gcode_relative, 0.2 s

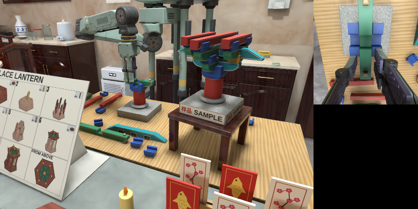R 536 218 169, -1 1 -100, 93 37 0, 30. Base. Camera 1069 962 421, -62 -68 -39, -73 68 -2

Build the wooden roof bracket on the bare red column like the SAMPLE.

G91 G1 X-6.0 Y6.4 Z20.6 A0.0 B0.0 C-0.3 S30.1
